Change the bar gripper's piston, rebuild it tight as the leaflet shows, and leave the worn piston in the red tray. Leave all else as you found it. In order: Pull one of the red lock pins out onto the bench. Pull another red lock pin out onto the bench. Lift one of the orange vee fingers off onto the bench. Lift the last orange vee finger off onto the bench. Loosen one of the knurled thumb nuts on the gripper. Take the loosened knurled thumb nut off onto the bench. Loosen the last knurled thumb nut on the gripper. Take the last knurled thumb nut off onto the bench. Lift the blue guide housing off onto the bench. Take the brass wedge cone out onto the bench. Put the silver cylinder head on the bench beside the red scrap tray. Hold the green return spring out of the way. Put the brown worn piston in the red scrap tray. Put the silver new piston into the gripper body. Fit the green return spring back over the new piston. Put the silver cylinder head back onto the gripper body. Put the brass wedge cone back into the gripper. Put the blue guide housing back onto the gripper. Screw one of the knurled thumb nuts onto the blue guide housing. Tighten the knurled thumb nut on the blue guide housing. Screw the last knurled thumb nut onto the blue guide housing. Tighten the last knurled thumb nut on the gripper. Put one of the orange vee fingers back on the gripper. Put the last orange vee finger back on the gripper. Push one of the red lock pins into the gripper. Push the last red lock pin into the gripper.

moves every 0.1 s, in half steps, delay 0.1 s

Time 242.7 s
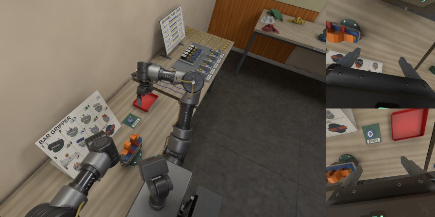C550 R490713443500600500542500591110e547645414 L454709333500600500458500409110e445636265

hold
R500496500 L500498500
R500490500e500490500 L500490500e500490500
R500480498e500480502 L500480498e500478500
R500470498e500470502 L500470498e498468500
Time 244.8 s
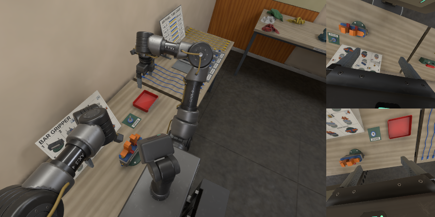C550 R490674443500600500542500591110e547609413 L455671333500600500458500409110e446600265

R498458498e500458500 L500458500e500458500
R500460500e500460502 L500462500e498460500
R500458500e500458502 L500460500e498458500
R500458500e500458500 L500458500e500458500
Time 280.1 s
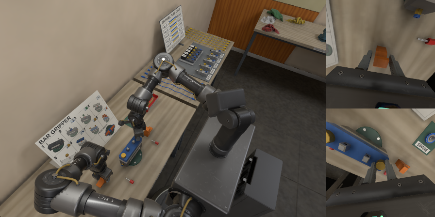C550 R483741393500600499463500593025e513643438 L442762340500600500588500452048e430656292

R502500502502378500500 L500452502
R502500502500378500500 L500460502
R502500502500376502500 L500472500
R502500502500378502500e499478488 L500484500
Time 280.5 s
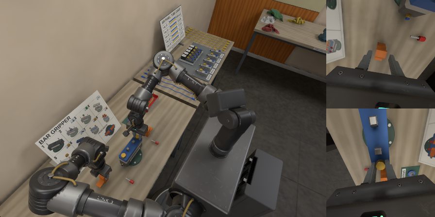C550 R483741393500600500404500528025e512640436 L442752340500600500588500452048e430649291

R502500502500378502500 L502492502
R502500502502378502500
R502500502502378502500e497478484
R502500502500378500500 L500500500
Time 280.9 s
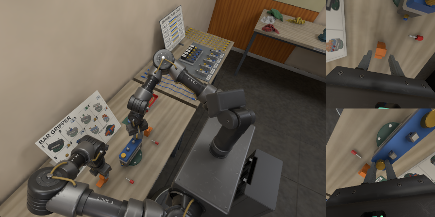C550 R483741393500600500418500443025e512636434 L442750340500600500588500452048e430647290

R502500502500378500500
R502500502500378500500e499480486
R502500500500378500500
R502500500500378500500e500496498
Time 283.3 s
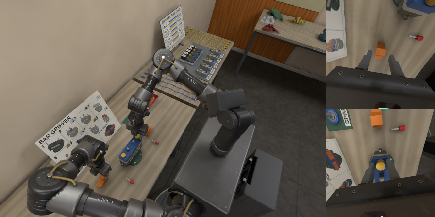C550 R483741393500600500589500455034e512635434 L442750340500600500588500452048e430647290

R500500500500620500500
R500500500500622500500e501516508
R500500500500620500500
R500500500500620500500
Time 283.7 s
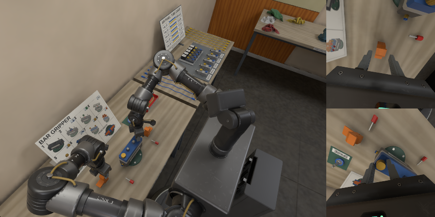C550 R483741393500600500521500402034e512639436 L442750340500600500588500452048e430647290

R500500500500618500500
R500500500500620500500e500514504
R500500500500620500500
R500498498500620500500
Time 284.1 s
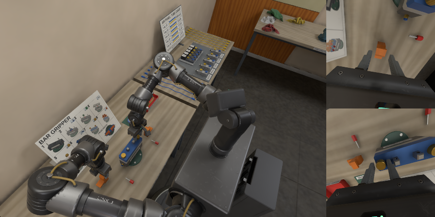C550 R483741393500600500437500423034e513643438 L442750340500600500588500452048e430647290

R502500500500620498500
R500500500500620498500e500516506
R500500500500620500500
R500500500500620500500e500494498
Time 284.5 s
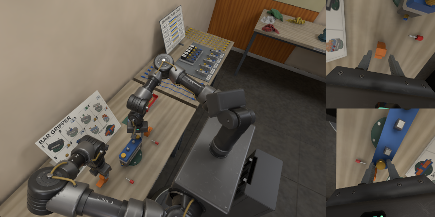C550 R483741393500600500400500501034e513647440 L442750340500600500588500452048e430647290

R500500500500622500500e497488492
R500498500500620500500
R502500498500620500500
R502502500500614498484e498506498
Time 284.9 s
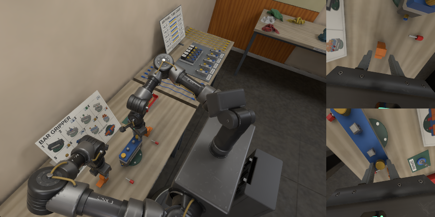C550 R483741393499600500438500578034e513647440 L442750340500600500588500452048e430647290

R500500500500578500500
hold
R500498500500464500500
R500498500500408500500e500484496
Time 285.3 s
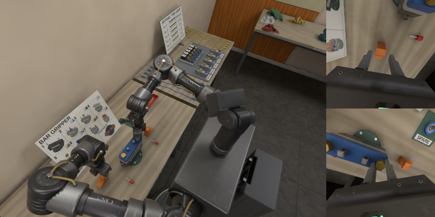C550 R483741393500600500490500600025e513648440 L442750340500600500588500452048e430647290

R500498500500384500500
R500498500500380500490e500480494
R500498500500382500500
R500498500500380500500e499478492
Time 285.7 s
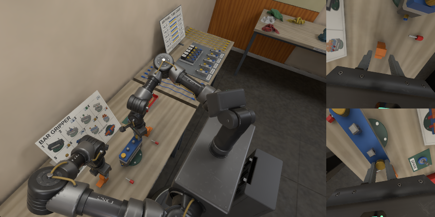C550 R483741393500600500424500565025e513644439 L442750340500600500588500452048e430647290

R500498500500380500500
R500498500500378500500
R502498500500378500500e497478486
R502498500500378500500
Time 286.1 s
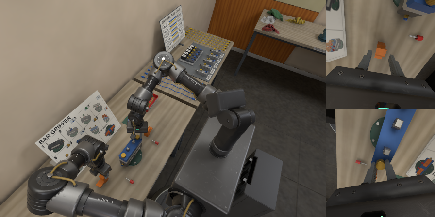C550 R483741393500600500400500493025e512641437 L442750340500600500588500452048e430647290

R502498500500378500500
R502498500500380500500
R502498500500378500500e499476488
R502498500500378500500
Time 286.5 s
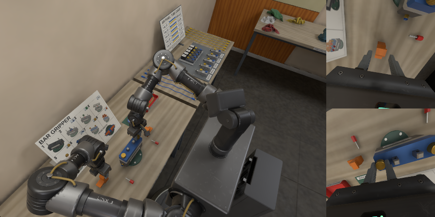C550 R483741393500600500453500412025e512637435 L442750340500600500588500452048e430647290

R504498502500378500500
R504498502500378500500e499480488
R504498502500380500500
R502498502500378500500
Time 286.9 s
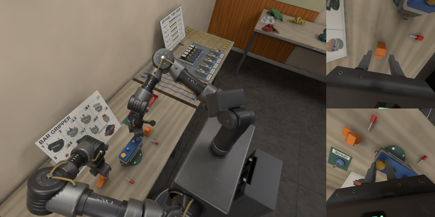C550 R483741392500600500530500404025e511633432 L442750340500600500588500452048e430647290

R502498502500378500500
R502498502500380500500e502496500
R502498502500380500500
R502498502500380500500e502500504
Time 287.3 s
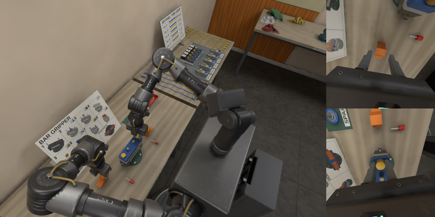C550 R483741392500600500597500475025e511630430 L442750340500600500588500452048e430647290

R502498504500378500500
R502498502500386500500
R500498502500418500500
R500498502500452502500
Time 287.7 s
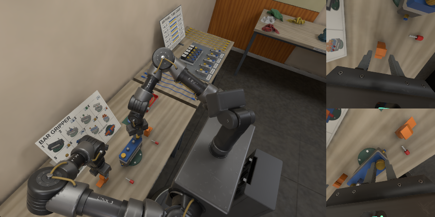C550 R483741392500600500581500558025e511630429 L442750340500600500588500452048e430647290

R500498502500478502500
hold
hold
R500498502500510500510
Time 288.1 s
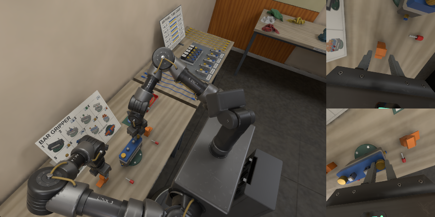C550 R483741392500600500566500575025e511629429 L442750340500600500588500452048e430647290

R500498502500524500509
R500498500500562500500
R500500500500598500500
R500500500500616500500
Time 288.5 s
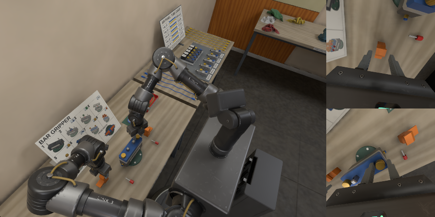C550 R483741393500600500581500558034e511630430 L442750340500600500588500452048e430647290

R500502500500620500500
R500500500500620500500
R500500500500620500500e501516510
R500500500500620500500
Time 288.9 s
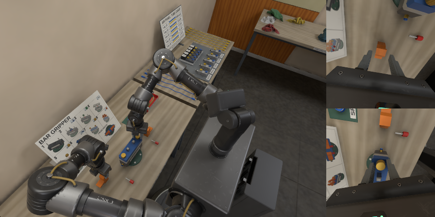C550 R483741393500600500597500475034e512635433 L442750340500600500588500452048e430647290

R502500498500618500500
R502500500500620500500
R500500500500622500500e500516506
R500500500500622500500
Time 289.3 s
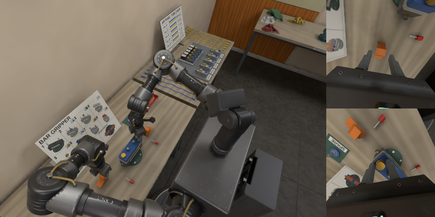C550 R483741392500600500552500414034e512638436 L442750340500600500588500452048e430647290

R500500500500620500500
R500500500500620500500
R500500500500620498500e500514506
R500500500500620498500
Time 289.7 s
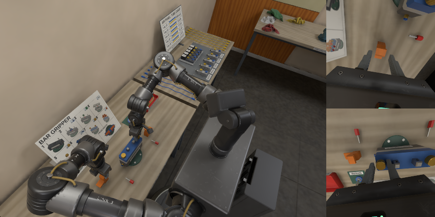C550 R483741393500600500455499411034e513642438 L442750340500600500588500452048e430647290

R502500500500620500500
R502500500502620500500
R500500500502620500500e498514502
R498500498500620500500e498506498
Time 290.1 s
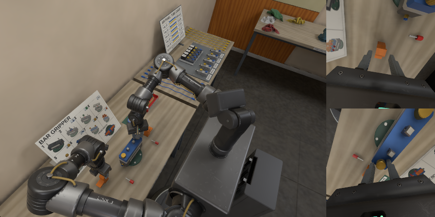C550 R483741393500600500402500478034e513646440 L442750340500600500588500452048e430647290

R500500500500620500500e500492498
R500500500500620500500e500492498
R500498500500620500500
R500500498498620500500e500504500
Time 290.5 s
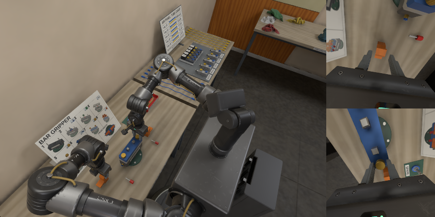C550 R483741393500600500422499563034e513646439 L442750340500600500588500452048e430647290

R502500500498614500485e500492496
R500500500500580500500
hold
R500500500500464500500
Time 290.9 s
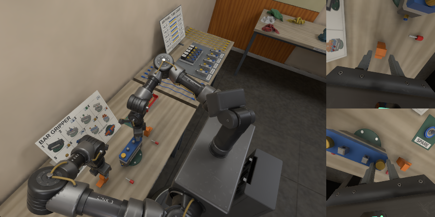C550 R483741393500600500488500599026e513646439 L442750340500600500588500452048e430647290

R500500500500408500500e500484496
R500500500500382500500
R500500500500378500490
R500500500500380500500e499480492
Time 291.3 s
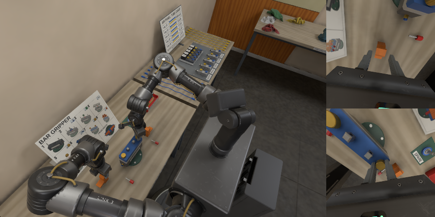C550 R483741393500600500440500580025e513644438 L442750340500600500588500452048e430647290

R500500500500380500500
R500500500500380500500
R500500500500380500500e497482488
R502500500500378500500
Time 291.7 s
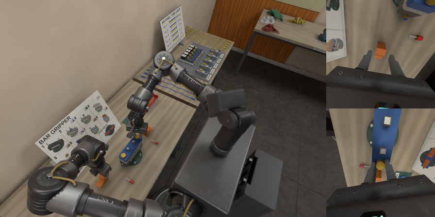C550 R483741393500600500400500504025e512640437 L442750340500600500588500452048e430647290

R502500500500378500500
R502500500500380500500e497482486
R502500500500378500500
R502500502500378500500
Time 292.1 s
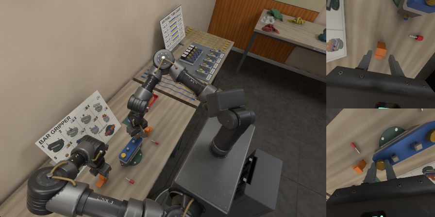C550 R483741393500600500435500424025e512636434 L442750340500600500588500452048e430647290

R502500502500380502500e499480486
R502500502500380502500
R502500502500378500500
R502500502500378500500
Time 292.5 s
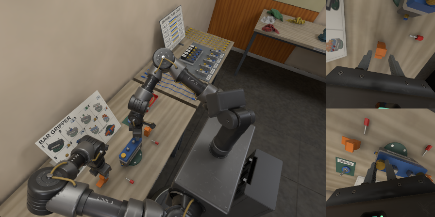C550 R483741393500600500507500400025e512632432 L442750340500600500588500452048e430647290

R502500502500380500500e500496496
R502500502502382500500
R502500502500380500500
R502500502500380500500e500504504
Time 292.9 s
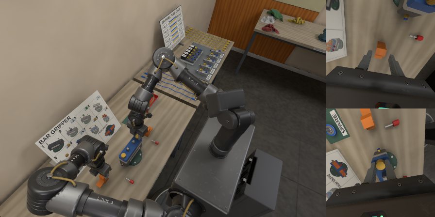C550 R483741392500600500583500444025e512630430 L442750340500600500588500452048e430647290

R502500502502380500500
R502500502500380500500
R502500502500384500500
R502500502500418500500
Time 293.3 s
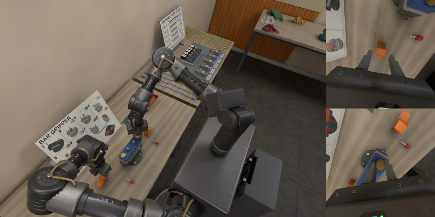C550 R483741392500600499591500540025e511629429 L442750340500600500588500452048e430647290

R502500502500454500510
R500500500500486500500
R500500500500516500500
R500500500500560500500
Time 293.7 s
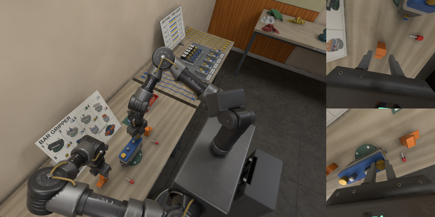C550 R483741392500600500568500573025e511628428 L442750340500600500588500452048e430647290

R500500500500598500500
R500498500500616500500
R500498500502620500500e501514512
R500500500502620500500
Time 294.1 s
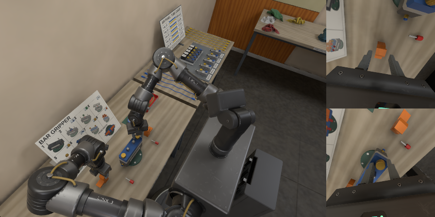C550 R483741393500600499598500519035e512631431 L442750340500600500588500452048e430647290

R500500500500620500500e501516508
R500500500500620500500
R500500500500620500500
R500500500500620500500
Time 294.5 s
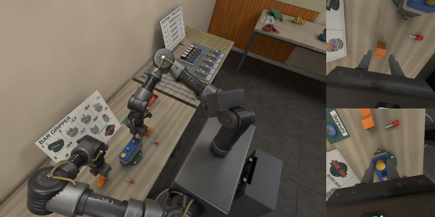C550 R483741393500600500576500435035e512634433 L442750340500600500588500452048e430647290

R502500500500618500500e500514506
R500500500502618500500
R500500500502620500500
R500500500500622500500
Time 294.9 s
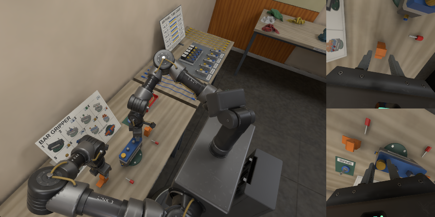C550 R483741393500600500499500400035e512638436 L442750340500600500588500452048e430647290

R500500500500620500500e503516512
R502500500500620500500
R502500500500620500500
R500500500500620500500e503512508
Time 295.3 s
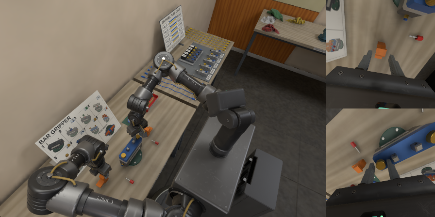C550 R483741393500600500428500430035e513642438 L442750340500600500588500452048e430647290

R500500500500622500500
R500500498500620500500
R500500500500618500500
R500500500500620498500e498492494
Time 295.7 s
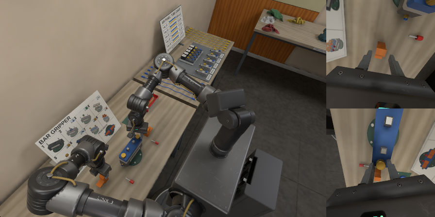C550 R483741393500600500403500523035e513646439 L442750340500600500588500452048e430647290

R500500500500622498500
R500498500500620500500e500502500
R500500498500612500500
R500500500500570500500
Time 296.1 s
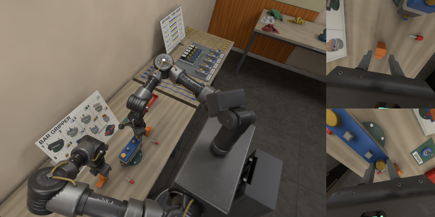C550 R483740392500600500457500590035e513646439 L442750340500600500588500452048e430647290

R500500500500526500500
hold
R502500500
R502500500500502500484
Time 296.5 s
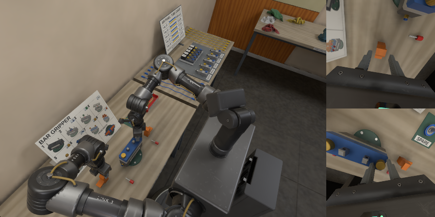C550 R483741393500600500487500599035e513648440 L442750340500600500588500452048e430647290

R500500500500508500500
R500500500500504500500
R500500500500460500500
R500500500500410500500e500486496
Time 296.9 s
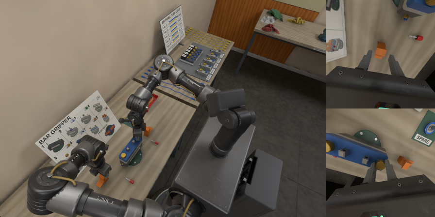C550 R483741393500600500490500599026e513648440 L442750340500600500588500452048e430647290

R500500500500384500500
R500500500500380500500
R500500500500380500490e497480490
R500500500500378500500
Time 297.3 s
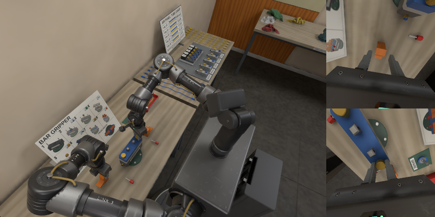C550 R483740393500600500432500573025e513645439 L442750340500600500588500452048e430647290

R500500500500378500500
R500500500500380500500e500484494
R502500500500380500500
R502500500500380500500e499478490
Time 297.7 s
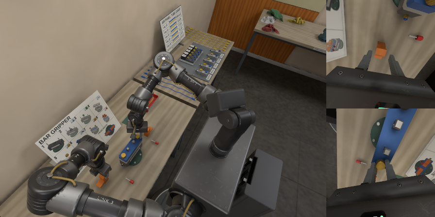C550 R483740393500600500402500481025e512641437 L442750340500600500588500452048e430647290

R502500500500378500500
R502500500500378500500
R502500500500380500500e499480490
R502500502500380500500
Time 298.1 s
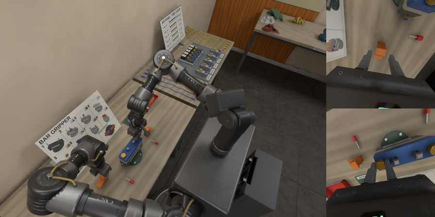C550 R483740393500600500454500411025e512637435 L442750340500600500588500452048e430647290

R502500502500380500500
R502500502500378500500e499480488
R502500502500380500500
R502500502500378500500
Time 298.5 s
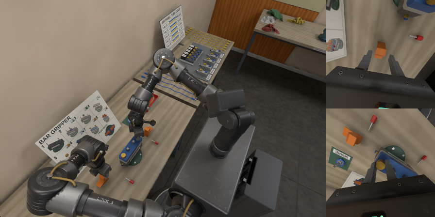C550 R483740393500600500529500404025e512633432 L442750340500600500588500452048e430647290

R502500502500380500500e499482488
R502500502500378500500e500490494
R502500502500380500500e500502502
R502500502500380500500
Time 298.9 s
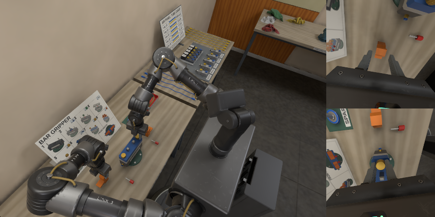C550 R483740393500600500597500475025e512630430 L442750340500600500588500452048e430647290

R502500502500378500500
R502500502500386500500
R502500502500418500500
R502500502500454500510e499490490
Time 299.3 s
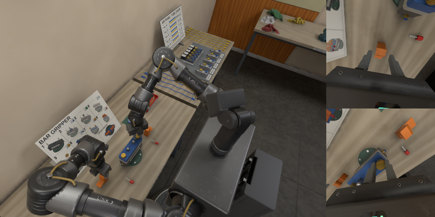C550 R483740393500600500581500558025e511628429 L442750340500600500588500452048e430647290

R502500502500486500509
R502500502500516500500
R500500500500560500500
R498500500500598500500
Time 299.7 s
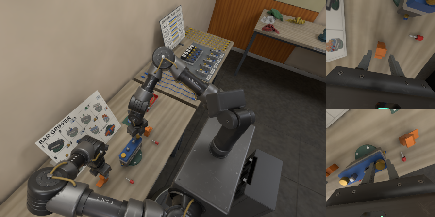C550 R483740393500600500572500570034e511627428 L442750340500600500588500452048e430647290

R500500500500618500500
R500500500500620500500e501516512
R500500500500622500500
R500500500500622500500
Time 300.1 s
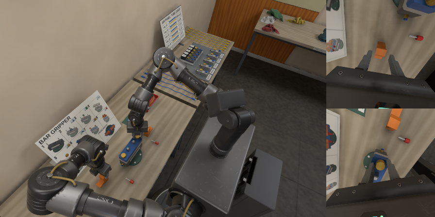C550 R483740393500600500600500498034e512631431 L442750340500600500588500452048e430647290

R500500500500620500500
R500500500500620500500e501516508
R500500500500618500500
R502500498500620500500
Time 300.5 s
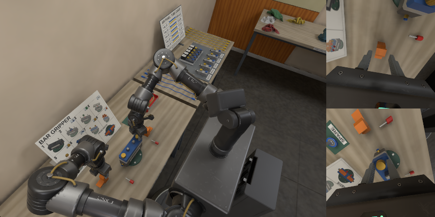C550 R483740393500600500560500420034e512635434 L442750340500600500588500452048e430647290

R502500500500622500500e501516508
R500500500500622500500
R500500500500620498500
R500500500500620498500
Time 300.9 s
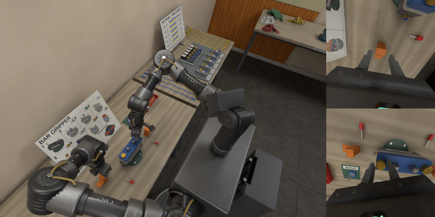C550 R483740393499600500476500403034e513638436 L442750340500600500588500452048e430647290

R500500502500620500500e500514504
R502500500500620500500
R502500500500620500500
R500500500500622500500
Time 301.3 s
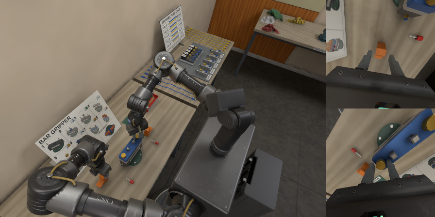C550 R483740393500600500410500457034e513642438 L442750340500600500588500452048e430647290

R500500500500620500500e500514504
R500500500500620498500
R500500500500620498500e500510504
R500500498500620500500e498496496
